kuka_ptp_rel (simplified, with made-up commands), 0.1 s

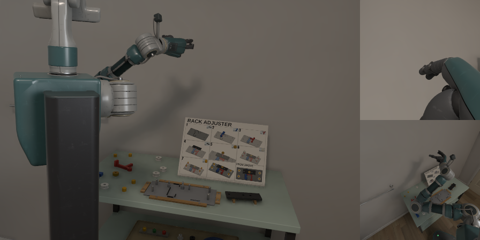R joints 79 -7 41 137 -41 -75 52, 350 -503 1507, 87 -47 17, -45 -88 -15, 96, tips 15 -12 123, 24 105 124, 6 106 125, -10 40 66, -21 39 60. Torso joints 814. Base. Camera -828 108 1478, 85 -47 -23, -47 -88 7

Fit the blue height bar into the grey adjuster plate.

PTP_REL {A1 0.01, A2 0.04, A3 0.05, A4 -0.01, A5 0.05, A6 -0.01, A7 -0.02}
SET_base({forward 0.1, left 0.0, turn_left 0.05})
